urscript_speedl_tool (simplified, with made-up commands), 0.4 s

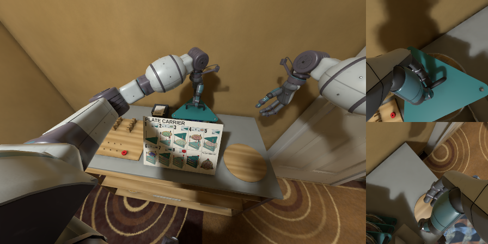R 423 418 509, -71 70 -8, 70 71 4, 44, tips 22 26 153, 30 90 154, 6 90 154. L 84 457 604, -8 85 -52, -9 -52 -85, 7, tips 22 -45 153, 30 -71 154, 6 -72 154. Base. Head 22 46. Camera 709, 0 72 70, 100 0 0

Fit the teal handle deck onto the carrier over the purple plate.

right: speedl(in_tool([0.000, 0.000, 0.000, 0.00, 0.00, 0.00]), a=5)
right: rq_move(161)
right: set_thumb([0.000, 0.000, 0.000])
right: set_index([0.000, 0.000, 0.000])
right: set_middle([0.000, 0.000, 0.000])
left: speedl(in_tool([0.001, -0.011, 0.017, 0.00, 0.00, 0.00]), a=5)
left: rq_move(255)
left: set_thumb([0.000, 0.000, 0.000])
left: set_index([0.000, 0.000, 0.000])
left: set_middle([0.000, 0.000, 0.000])
set_base([0.000, 0.000, 0.000])
set_head([0.00, 0.00])
